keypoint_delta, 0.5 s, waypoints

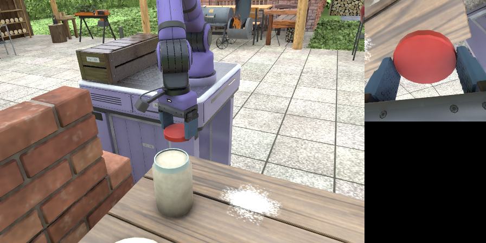R -25 337 617, 1 100 -1, -72 1 69, 78. Camera 1358, -2 46 89, 100 5 0

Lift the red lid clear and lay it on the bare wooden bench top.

R501605503492500507507499494
